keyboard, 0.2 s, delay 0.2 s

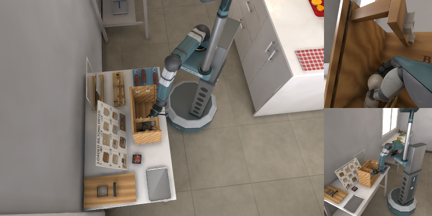R -87 1566 491, -9 70 -70, -80 -47 -38, 37, tips 12 18 124, 21 70 125, 4 70 125. Base. Camera 2426, 1 92 40, 100 -1 0

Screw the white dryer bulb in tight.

> f1 w1 k11 l1 x16
